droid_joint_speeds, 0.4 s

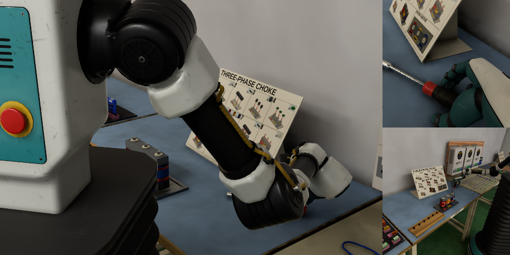R joints 16 27 66 65 -46 -16, 534 -356 21, 16 46 -87, 99 -8 14, 48, tips 14 12 125, 23 75 125, 7 76 125, -10 40 66, -22 39 59. Torso joints 446. Base. Camera -623 -383 663, 91 21 -35, 22 -97 -1

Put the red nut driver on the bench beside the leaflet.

[-0.14, 0.15, 0.56, -0.20, -0.18, 0.54, 0.55, 0.004, 0.020, -0.001, 0.000, 0.000, 0.000, 0.000, 0.000, 0.000, 0.000, 0.000, 0.000, 0.000, 0.000, 0.000, 0.000, 0.000, 0.000, 0.000]
